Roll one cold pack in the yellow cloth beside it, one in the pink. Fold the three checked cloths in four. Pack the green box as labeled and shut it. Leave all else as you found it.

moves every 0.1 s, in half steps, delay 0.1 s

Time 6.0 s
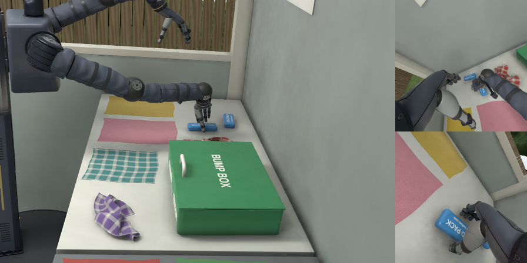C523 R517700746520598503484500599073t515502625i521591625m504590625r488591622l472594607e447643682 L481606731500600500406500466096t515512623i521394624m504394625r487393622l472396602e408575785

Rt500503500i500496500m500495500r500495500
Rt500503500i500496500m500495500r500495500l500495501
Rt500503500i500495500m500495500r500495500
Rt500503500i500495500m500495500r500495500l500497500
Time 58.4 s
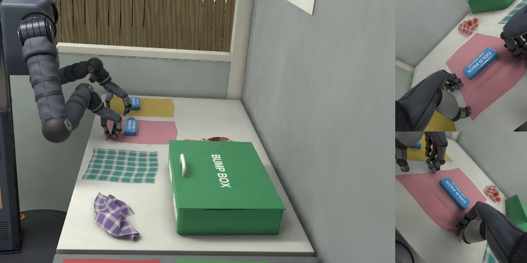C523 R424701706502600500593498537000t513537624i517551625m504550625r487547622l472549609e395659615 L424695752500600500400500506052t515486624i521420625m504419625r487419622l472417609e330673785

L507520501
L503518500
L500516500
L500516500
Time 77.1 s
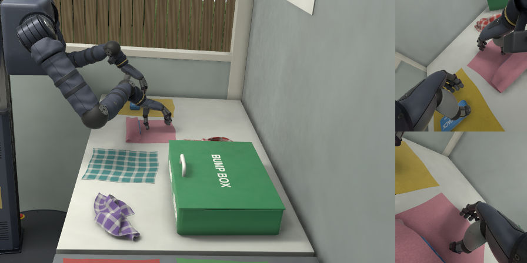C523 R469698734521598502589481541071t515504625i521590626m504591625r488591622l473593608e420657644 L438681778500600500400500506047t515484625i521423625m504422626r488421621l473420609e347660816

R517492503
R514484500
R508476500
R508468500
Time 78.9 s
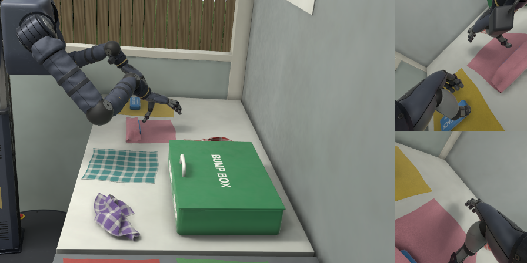C523 R473690735521598502589480541096t515466609i521626610m504627611r487625609l471616594e424653644 L438681778500600500400500506047t515484625i521423625m504422626r488421621l473420609e347660816

Rl499505494
R497496500499498501500t500499499
R496492499494494500500
R493488499492488497500
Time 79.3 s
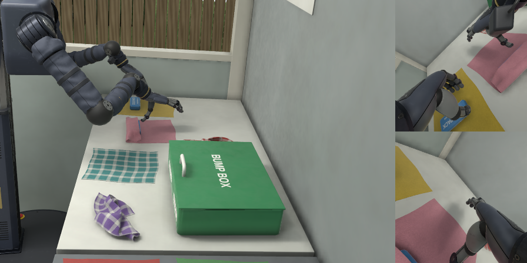C523 R473690735520598501589481542096t516464606i521630607m504631608r487631605l469624585e424653644 L438681778500600500400500506047t515484625i521423625m504422626r488421621l473420609e347660816

R487482499487482496500
R483480497484478496500
R482478496482476496500
R482480496482474496500
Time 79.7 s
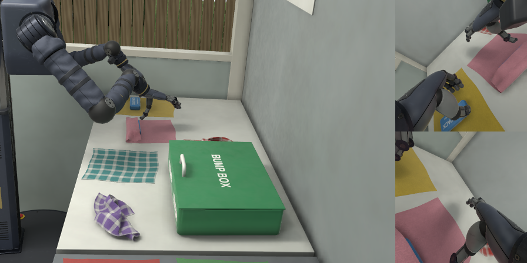C523 R471687734523597496583483554096t515464606i521630607m504631608r487631605l469625583e426650643 L438681778500600500400500506047t515484625i521423625m504422626r488421621l473420609e347660816

R480482497482474496500
R480484494482474496500
R479486496482474496500e521474493
R479490496480474497500
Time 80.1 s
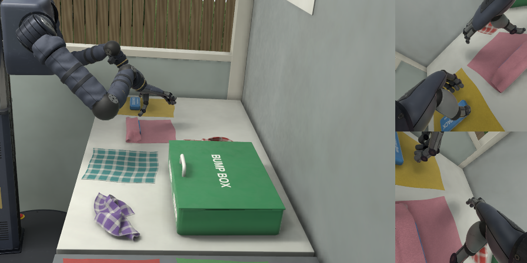C523 R467683733528595487570489571096t515464606i521630607m504631608r487631605l469625583e430646641 L438681778500600500400500506047t515484625i521423625m504422626r488421621l473420609e347660816

R479492496480474497500
R477496497483474494500
R476498496486474492500
R475500494489474486500
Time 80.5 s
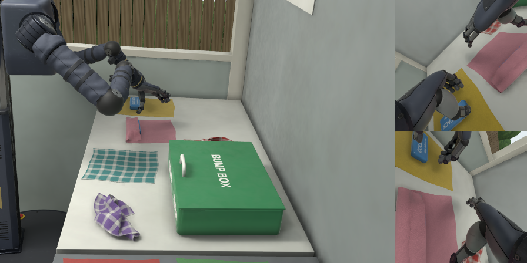C523 R463681732535592480555497584096t515464606i521630607m504631608r487631605l469625583e433642640 L438681778500600500400500506047t515484625i521423625m504422626r488421621l473420609e347660816

R475502494492476483500
R475506494493476482500
R473508493494474480500
R472510494494474480500
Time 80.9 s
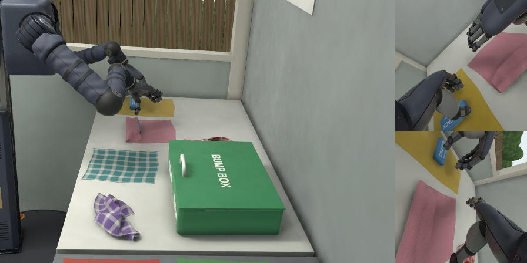C523 R458681731549585482538498592096t515464606i521630607m504631608r487631605l469625583e433641637 L438681778500600500400500506047t515484625i521423625m504422626r488421621l473420609e347660816

R472512494496476482500
R472514494496476482500
R472516492494476480500
R473518493494476480500
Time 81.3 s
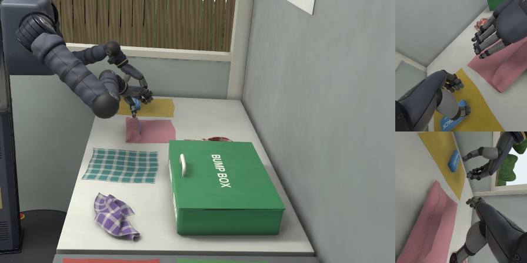C523 R452683730563577489520497598096t515464606i521630607m504631608r487631605l469625583e430642632 L438681778500600500400500506047t515484625i521423625m504422626r488421621l473420609e347660816

R475518494496476482500e491498480
R477518494496480484500e493498484
R484514496497486489500
R490510496499492493500
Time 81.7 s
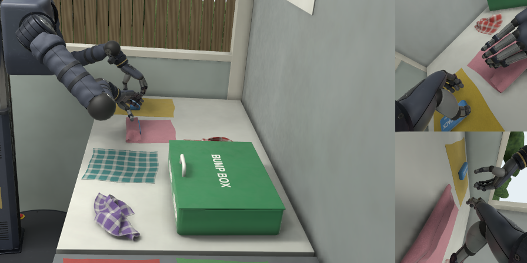C523 R448686729574567498503499600096t515464606i521630607m504631608r487631605l469625583e428642628 L438680778500600500400500506047t515484625i521423625m504422626r488421621l473420609e347660816

hold
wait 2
Rt500501500i500499501
Rt500505505i500494506m500496503r500499501
Rt500513511i500487511m500489509r500493506l501497504
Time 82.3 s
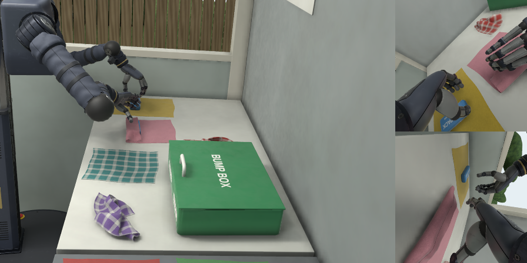C523 R446688728576564501499500600096t515464606i521630607m504631608r487631605l469625583e427642626 L438681778500600500400500506047t515484625i521423625m504422626r488421621l473420609e347660816

Rt500520515i500481514m500483514r500485512l502490511
Rt499519512i500482511m500481513r500482513l502486514
Rt501513507i500487507m500485509r500487509l502484514
Rt500506502r500490506l501490508
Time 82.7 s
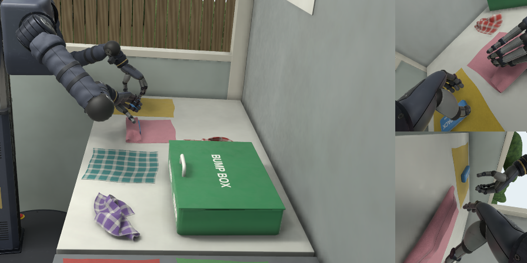C523 R446688728576564501499500600096t515482621i521613621m504615621r487618615l471617593e427642627 L438681778500600500400500506047t515484625i521423625m504422626r488421621l473420609e347660816

Rr500494503l501494504
Rl500497502
Rr500498501
hold
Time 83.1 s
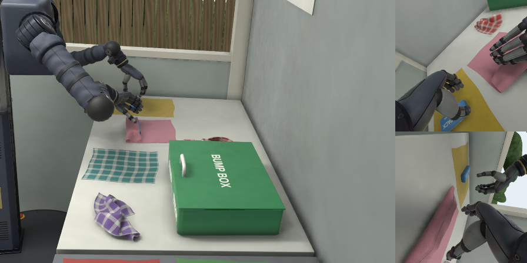C523 R446688728576564501499500600096t515488623i521606624m504606625r487608621l472606601e427642627 L438681778500600500400500506047t515484625i521423625m504422626r488421621l473420609e347660816

hold
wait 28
R506496497500498503500t500514502i500489501m500492500r500491500l501494503 L506500497500506500500t500503500i500497500m500498500r500498500l500497500
R511492492499498507500t500518502i500485501m500488500r500488500l501491505 L514500494500512500500
R521490484499498513500t500516501i500486500m500488500r500489500 L525500491500518500500
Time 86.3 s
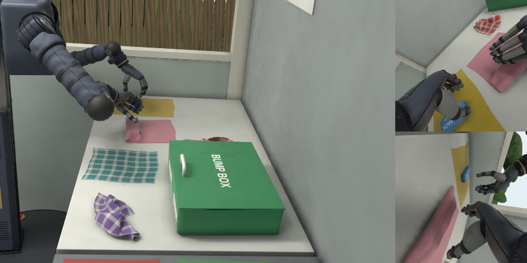C523 R447687728576565501498500600092t515494624i521599625m504602625r488602622l472602604e428641626 L439681778500600500400500509049t515485625i521422625m504421626r488420621l473419610e348660816

R525488480500498517500t500512500i500489500m500488500r500489500l500494503 L533502487500524500500
R530486479500498520500t500510500i500489500m500488500r500488500l500492503 L538500484500528500500
R533488479500498520500t500506500i500494500m500488500r500489500l500490503 L541500484500530500500
R535490479499498521500t500504500i500495500m500495500r500496500l500490502 L541500484499530499500
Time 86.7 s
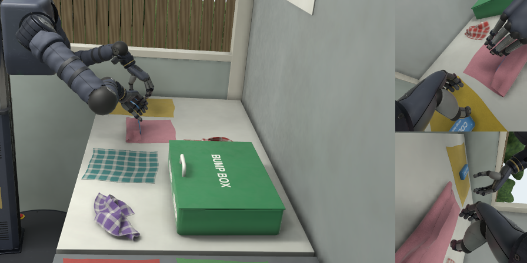C523 R452685724567574502497500600059t515511625i521583625m504586625r488587622l472592608e430634621 L446681775500600500404500527052t515487625i521420625m504420626r488420621l473417609e354658817

R534490480499496521500t500499500i500499500m500501500r500496500l500493500 L540502483499530499500
R534492480499496521500t500505500i500496500m500500499r500497500 L537502483499530499500
R533494482499498521500t500501500i500499500m500497500 L537500483500530500500
R534496486499498521500t500506500i500496500m500497500 L537500483500530500500
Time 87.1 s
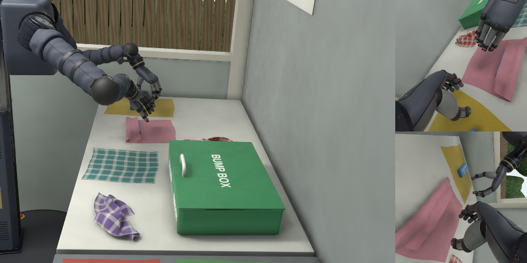C523 R459684720555584502495501600053t515514625i521580625m504584625r488582622l473583609e434624617 L454681772500600500412500547052t515487625i521420625m504420626r488419621l473417609e364656817

R535498487500496520500t500499500i500501500m500498500 L535502482500532500500
R534498489500498520500i500501500m500499500 L535504482499532499500
R534498491499498521500t500497500e523448511 L534502480499530499500
R534500494499498521500 L533504482501530499500
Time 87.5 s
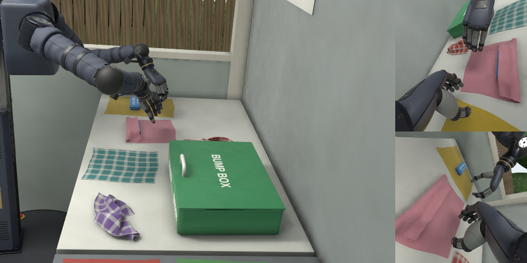C523 R467684717540592503492500600051t515514625i521580625m504580625r488581622l472583609e438612618 L463682767500600500427500569052t515487625i521420625m504420626r488419621l473417609e376653814

R535502496499498521500 L533508482501530499500
R533510496499498521500 L533514482500530500500
R535514496499498521500 L531518480500532500500
R534520497499500521500 L530522479500532500500
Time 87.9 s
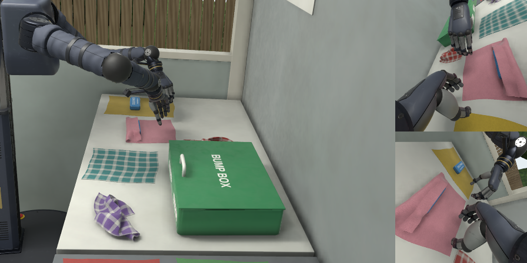C523 R473685716527596502491500600052t515513625i521580625m504580625r488581622l472583609e442606621 L469684764500600500442500582052t515487625i521420625m504420626r488419621l473417609e383650811

R534522497497500520500 L530526479500530500500
R534528497497498520500 L530532479500530500500
R535532499497498520500 L528534480500530500500
R533534501499498518500 L525532480500528500500
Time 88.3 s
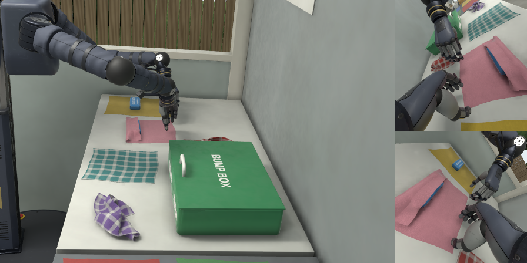C523 R480690715512599501490501599052t515513625i521580625m504580625r488581622l472583609e443610627 L475690759500600500463500593052t515487625i521420625m504420626r488419621l473417609e393648804

R530530501500498517500 L524530482500526500500
R523524500499498513500 L520524486500520497500
R514518500497500508500 L513518490501514499500
R507508501499500504500 L504508496500508500500
